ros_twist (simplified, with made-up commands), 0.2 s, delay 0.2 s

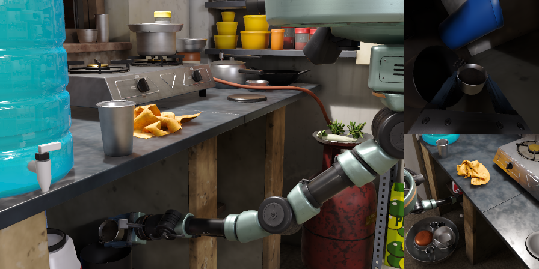R 793 16 546, 93 -13 -34, 22 -55 81, 62. Camera -18 953 1107, 47 -86 -22, -88 -48 0

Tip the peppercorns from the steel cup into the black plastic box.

twist: {linear: {x: 0.003, y: 0.003, z: 0.001}, angular: {x: -1.06, y: 0.14, z: 0.39}}
gripper: {position: 0.045}
